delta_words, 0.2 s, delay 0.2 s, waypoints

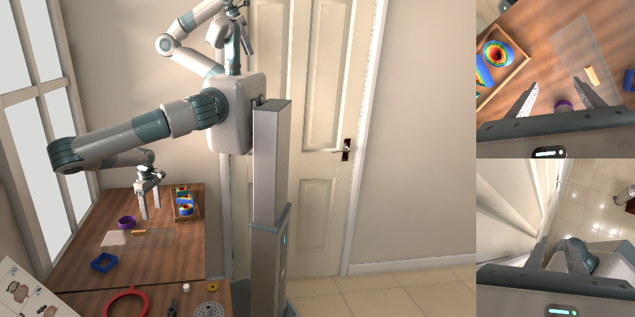R 51 71 1530, 40 91 12, 29 0 -96, 41. L -392 712 1150, 1 100 0, -31 1 -95, 86. Base. Camera 807, -1 38 93, 100 2 0

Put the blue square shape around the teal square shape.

R away 1 L left 53 near 98 ccw 3 B500500500
